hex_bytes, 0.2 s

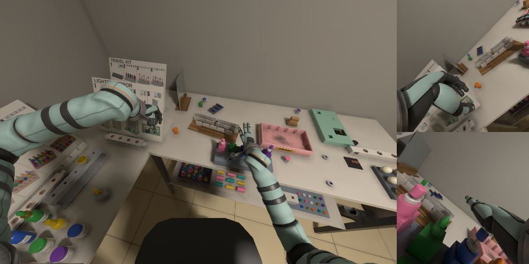R 219 535 399, -1 87 49, 25 -47 84, 25, tips 47 87 63, 23 121 81, 4 129 86. L -160 364 345, 0 100 0, -18 1 -98, 25, tips 13 -21 105, 20 -58 105, 5 -58 105. Base. Head 0 45. Camera 616, 0 76 65, 100 0 0

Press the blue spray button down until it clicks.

8097D0865800800800AF5800800800800800800800800800800800800800800800B20800800800800800800800800800800800800800800
